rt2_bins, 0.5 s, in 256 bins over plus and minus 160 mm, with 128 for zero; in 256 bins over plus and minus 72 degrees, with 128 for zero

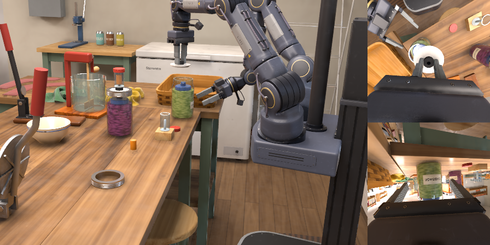R 452 -135 78, 76 50 -42, -55 84 0, 110. L 523 -53 245, 0 0 -100, 33 94 0, 26. Base. Camera -172 1571 530, 37 -88 -29, -92 -39 3

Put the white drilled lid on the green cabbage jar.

0 128 128 128 128 128 128 1 128 103 113 128 128 124 206 128 128 128
